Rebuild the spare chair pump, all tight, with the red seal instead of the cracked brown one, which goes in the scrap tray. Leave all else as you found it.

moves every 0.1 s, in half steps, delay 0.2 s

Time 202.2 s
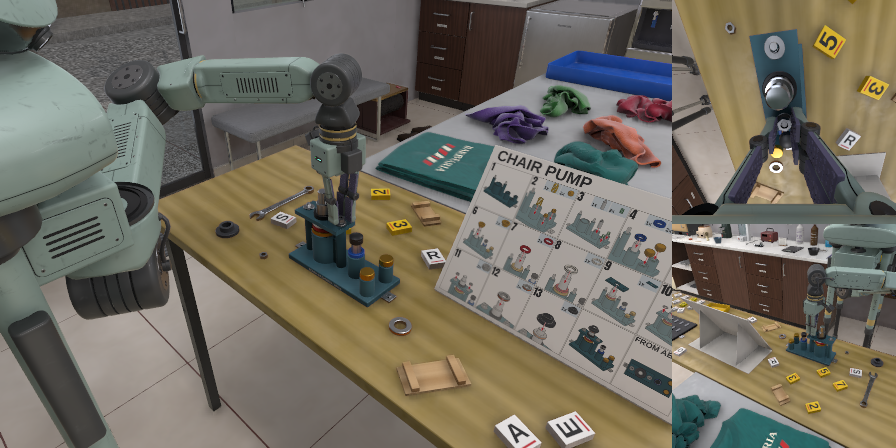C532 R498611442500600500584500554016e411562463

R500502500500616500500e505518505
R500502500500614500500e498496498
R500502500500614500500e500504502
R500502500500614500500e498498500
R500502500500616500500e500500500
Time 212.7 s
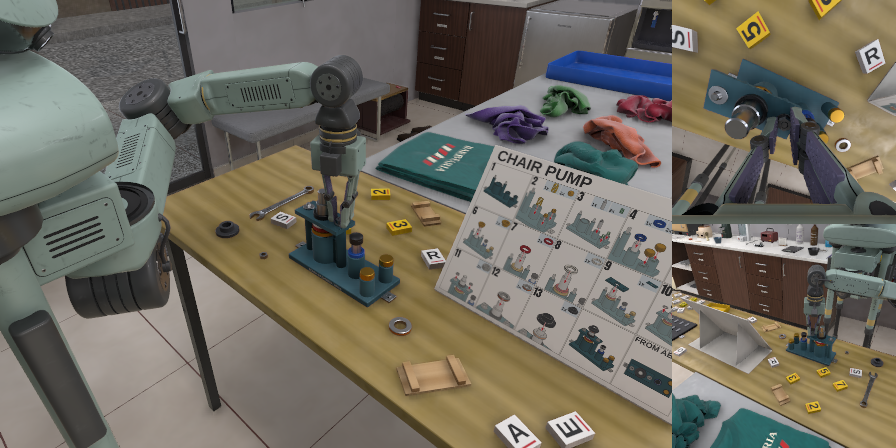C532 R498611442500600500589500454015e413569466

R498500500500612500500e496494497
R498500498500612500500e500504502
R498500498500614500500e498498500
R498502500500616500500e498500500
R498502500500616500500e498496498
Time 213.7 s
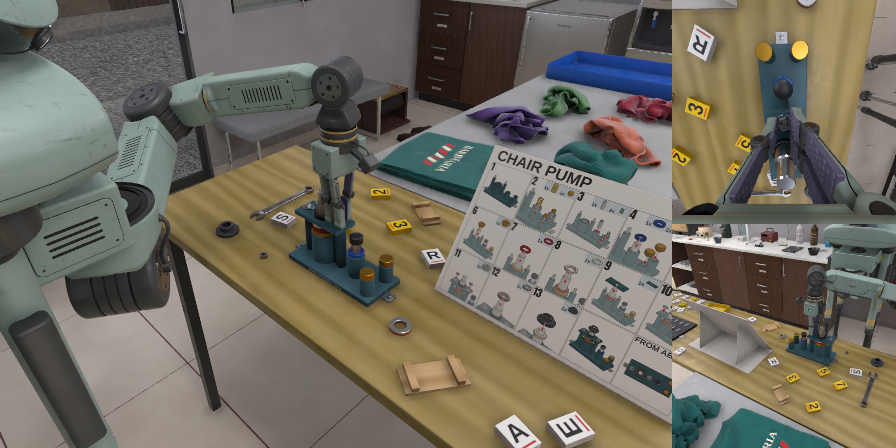C532 R499611442500600500425500434015e414571466

R500500500500500500500
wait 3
R498500500500452502507
R498500500500404502500
R498500500500386502500
R498500500500386500500
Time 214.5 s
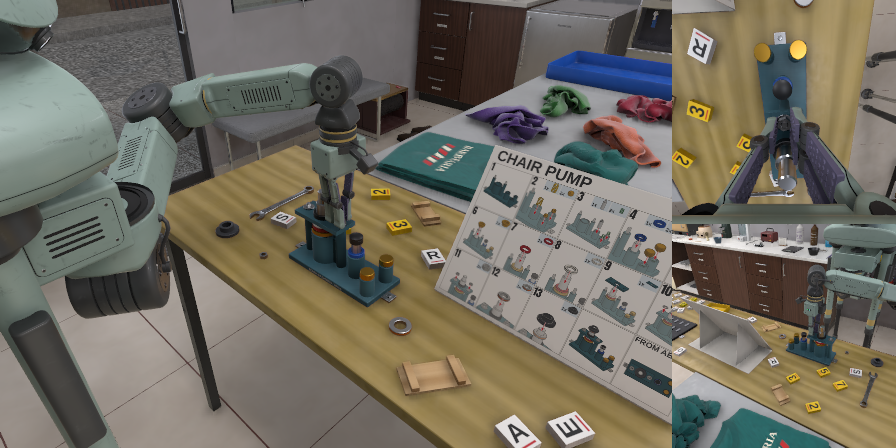C532 R499611442501600500425501434015e413570466

R500500500500384500500e488470488
R500500500500386498500e493486493
R500500500500388500500e498500500
R500500500500386500500e500500500
R500500500500388500500e500504502
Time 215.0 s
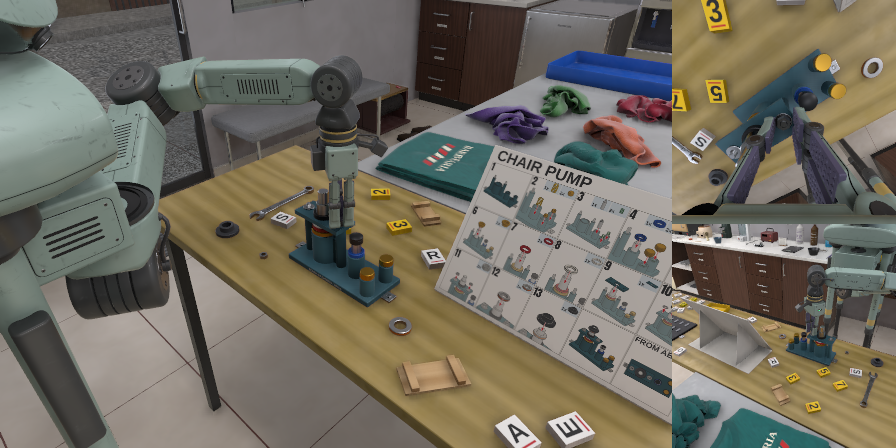C532 R498612442500600500528500404022e411561462

R500500502500384500500e500504502
R500500500500384500500e500500500
R500500500500384500500e502504502
R500500500500386500500e500500500
R500500500500388500500e500500500
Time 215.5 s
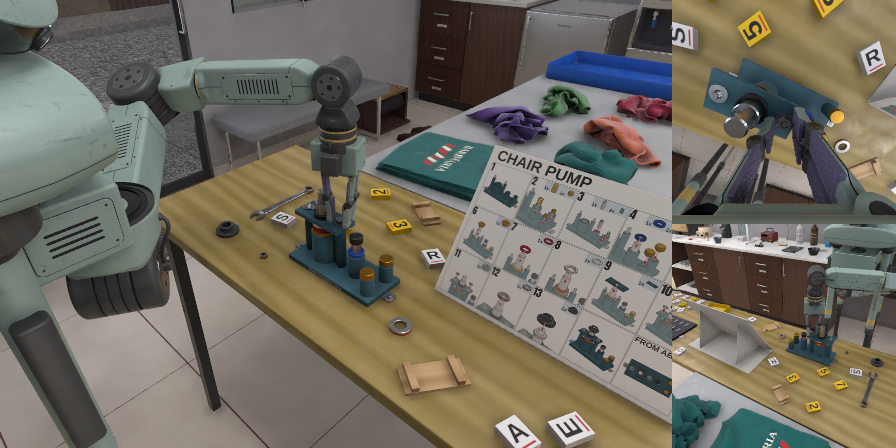C532 R498612442500600500597500476022e411561462

R500500500500386500500
R500500500500400500490e493468484
R500500500500480500500
R500500500500562500500
R500500500500606500500
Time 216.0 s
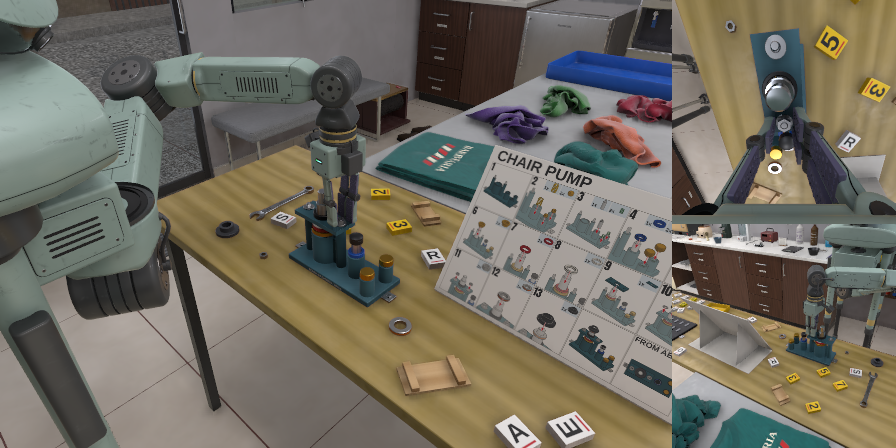C532 R498612442500600500573500569021e410557461

R500500500500616500500e514558525
R500500498500616500500
R500500498500614500500e506524509
R498500498500614500500e503514505
R498500500500616500500e498500500
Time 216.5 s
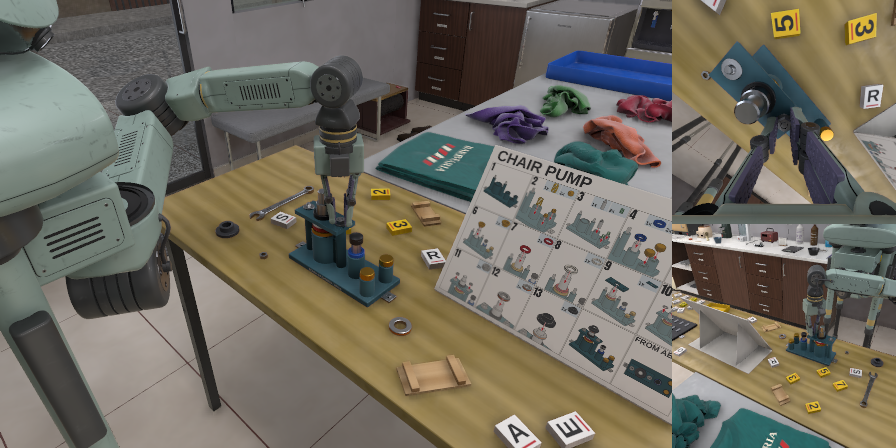C532 R498612442500600500600500495015e413568465

R498500500498616502500e502506502
R498500500500612502500e500498500
R498500498500614500500e500500500
R498500500500612500500e496494497
R498500500500614500500e500502500
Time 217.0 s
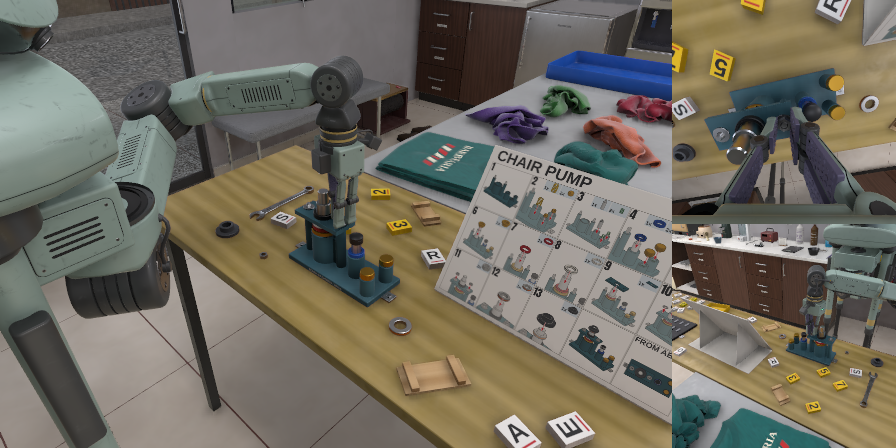C532 R499612442500600500554500416015e413570466

R498500500500614502500e500500500
R498500500500614502500e498492498
R498500500500598500510e496492497
R498500500500522500506
R498500500500442500500
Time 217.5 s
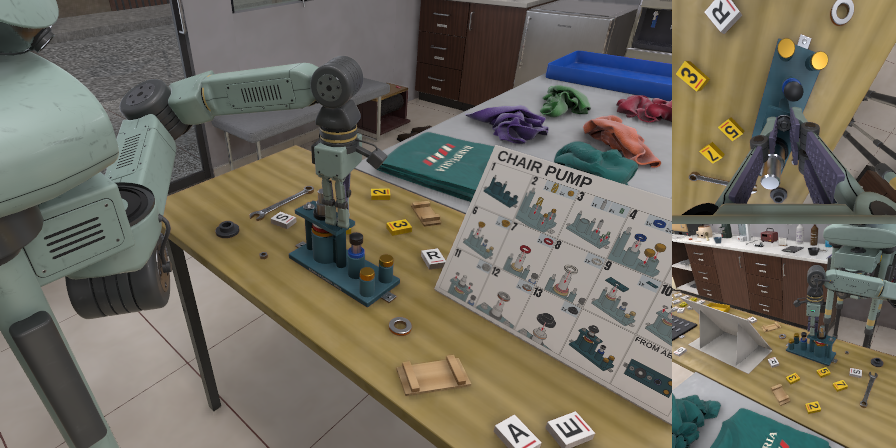C532 R499612442500600500456500410015e413569466

R500500500500426500500
R500500500500446500500
R500500502500458500500
R500500500500462500500
R500500500500464500500
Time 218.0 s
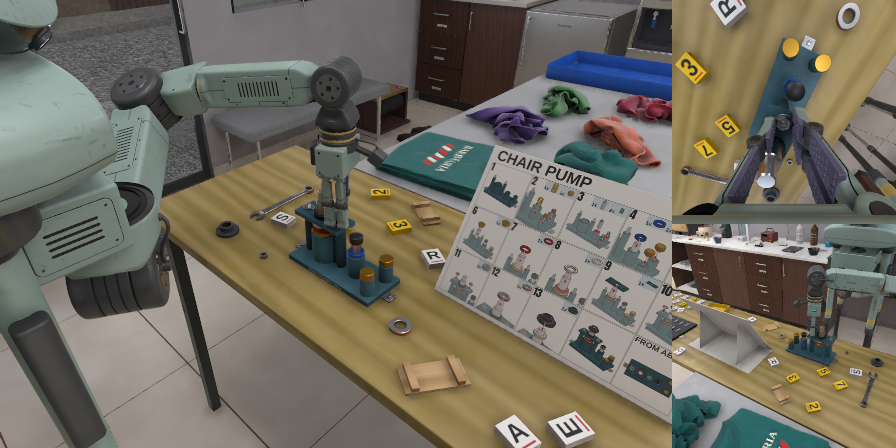C532 R498612442500600500463500407022e411563463

R500500500500458500500e500500500
R500500500500432500500e500502500
R500500500500404500500e499508504
R500500500500388500500e500500500
R500500500500386500500e502502502
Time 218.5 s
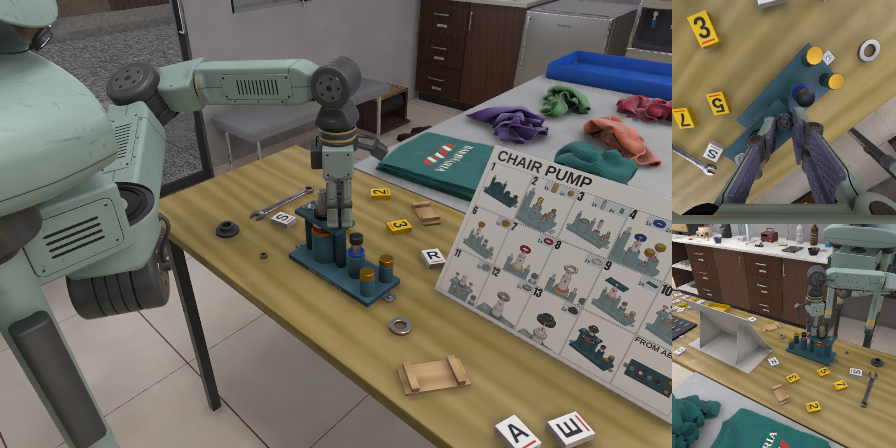C532 R498612442500600500509500400022e411561462

R500500500500386500500e502504502
R500500500500388500500e500498498
R500500500500386500500e498496498
R500500500500386500500e499492496
R500500500498386500500e500502502
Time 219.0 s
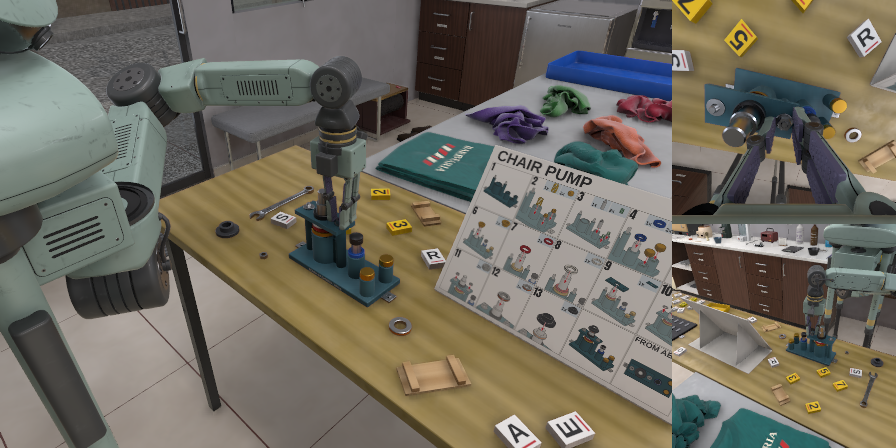C532 R498612442500600500585500447022e411561462

R500500500498386500500e500500500
R500500500500384500500e502502500
R500500500500400500487
R500500500500480500500e502506502
R500500500500562500500
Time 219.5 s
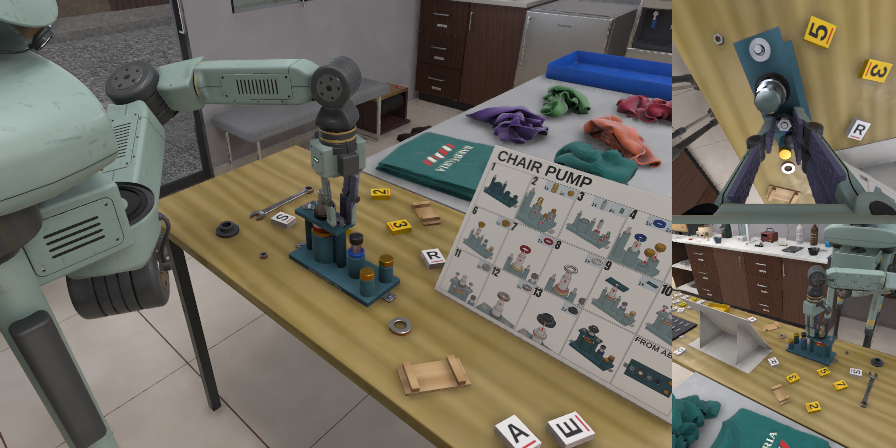C532 R498612442500600500583500556022e410561462

R500502500500606500500
R500502500500614500500
R500502500500614500500e510532512
R500500500500490500500e498494498
R500500500500442500500e495486495
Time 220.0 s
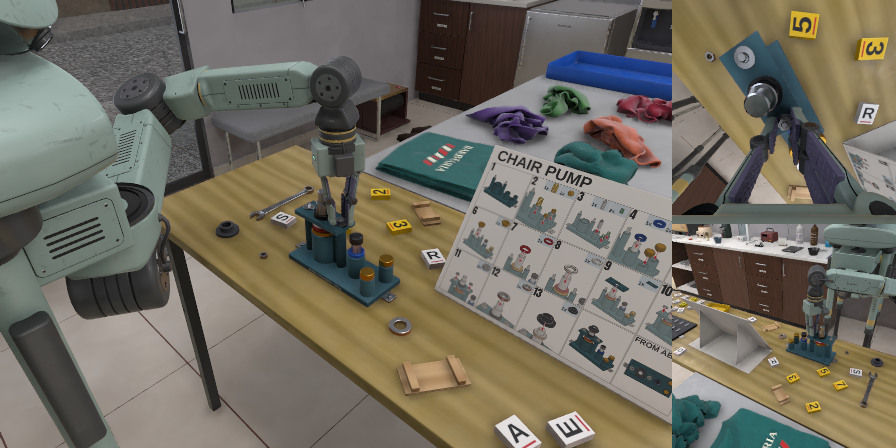C532 R498612442500600500599500517016e412568465

hold
hold
hold
R498500500500500500510
R498500500500500500507
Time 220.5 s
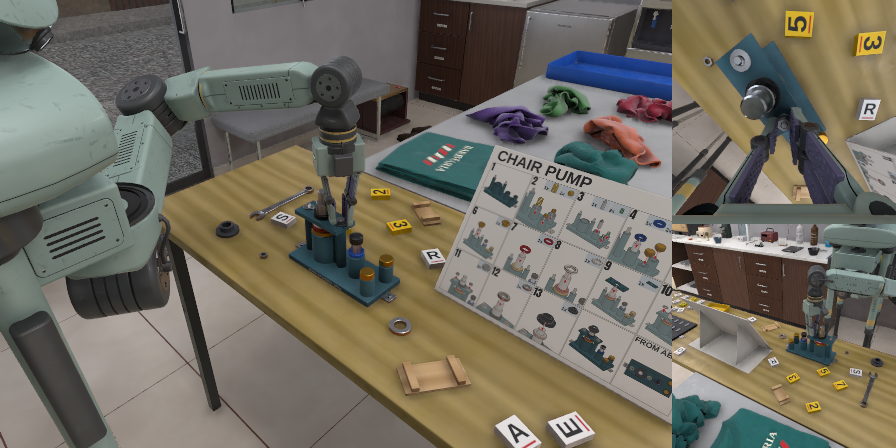C532 R498612442500600500598500521015e412567465

hold
hold
hold
R502492500
R500482498
R495476495
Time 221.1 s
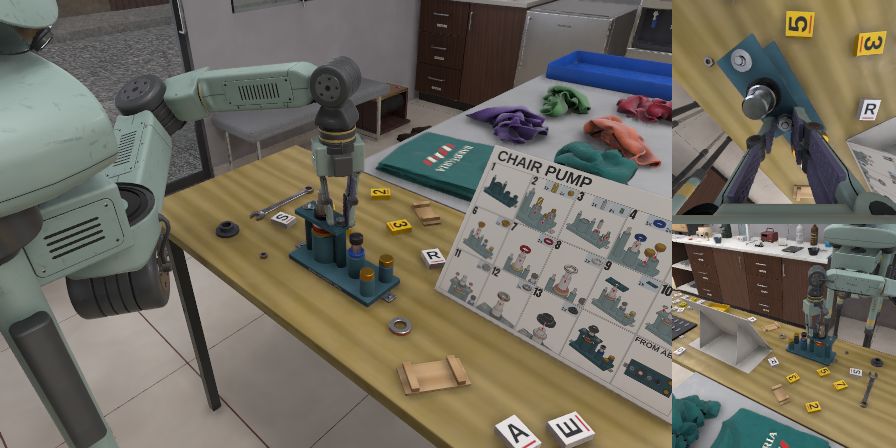C532 R498612442500600500598500521022e412567465

R487478492
R475490483500498500500
R458504472500496500500
R439518466500496500500
R421530465500494502503
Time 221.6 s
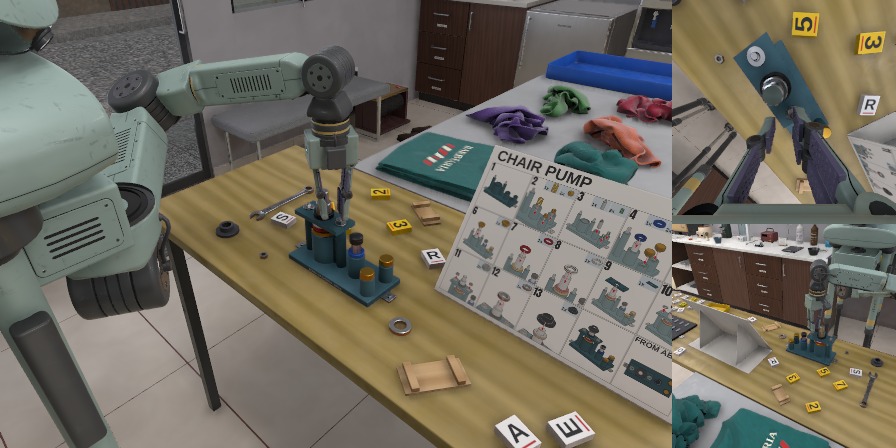C532 R494607439500600500598500522022e410565464

R412538479500494502500e417534486
R409542495500494500500
R415544521498494500500e398540469
R422546544498494502500e397520454
R436546561500494502500e417522456
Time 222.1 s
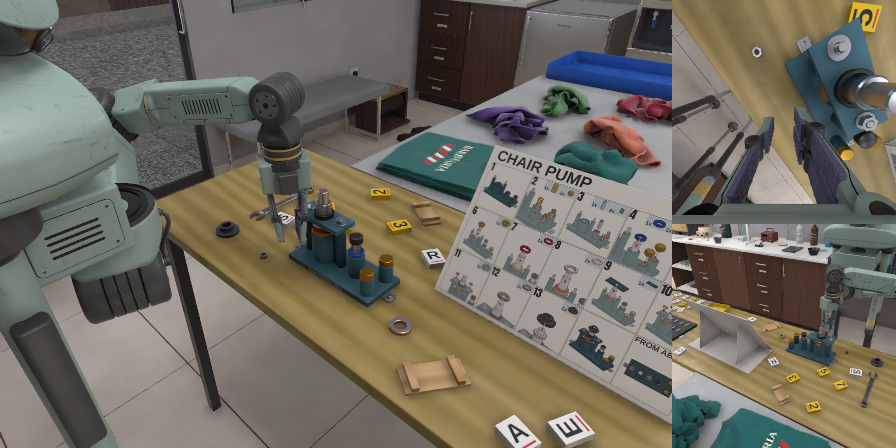C532 R473616434501600501596499527025e390571460

R448544570500494502500
R463544566500494500500
R473542556
R485534534502498500500
R495526515
